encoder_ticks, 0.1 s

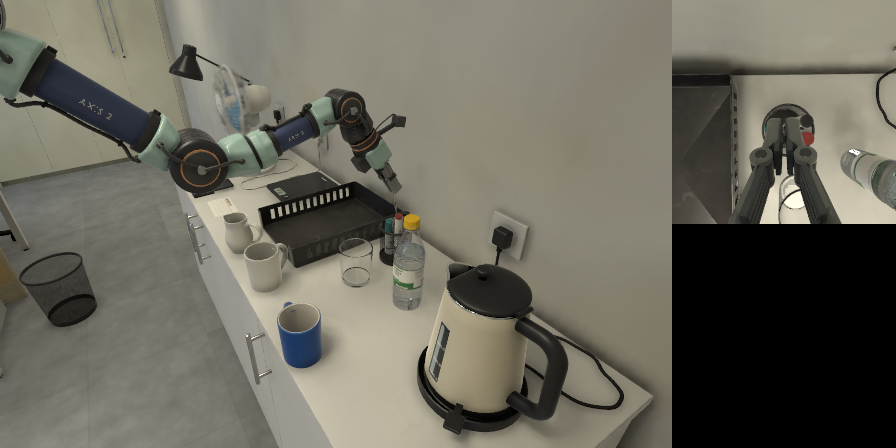R joints 2 38 67 -4 -74 -3, 671 -35 201, 52 -8 -85, 0 -100 9, 2. Torso joints 326. Base. Camera 148 -705 596, 41 76 -51, 87 -50 -4
2068,2484,2813,2004,1204,2011,2,326,0,0,2048

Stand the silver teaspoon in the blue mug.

2068,2502,2875,2005,1124,2005,0,326,0,0,2048
